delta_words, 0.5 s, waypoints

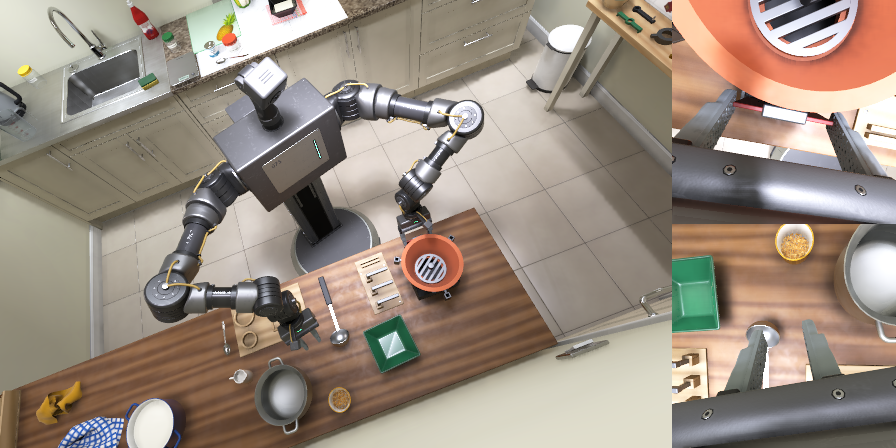R -280 1110 116, 21 91 -37, -86 -1 -51, 36. L 85 1227 492, 12 93 -35, -95 0 -33, 89. Base. Camera 1348, -16 89 42, 98 18 0

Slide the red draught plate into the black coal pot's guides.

R right 0 L down 16 tipaway 0 close 10 B500500500
